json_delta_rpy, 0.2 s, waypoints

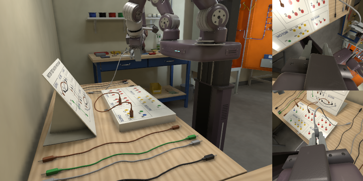R 288 -246 1059, 52 58 -63, 74 -67 0, 12. L 338 19 1098, -26 -47 -84, -39 -75 54, 40. Base. Camera 635 876 1210, -29 -90 -31, -95 32 -3

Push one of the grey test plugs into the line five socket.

{"right": {"position": {"x": 14.5, "y": 61.8, "z": -14.0}, "rotation": {"roll": 1.2, "pitch": -1.0, "yaw": 4.2}, "grip": 0.00}, "left": {"position": {"x": 0.3, "y": -19.1, "z": -4.6}, "rotation": {"roll": -2.0, "pitch": 0.6, "yaw": -1.3}}, "base": {"forward": 0.0, "left": 0.2, "turn_left": 0.0}}
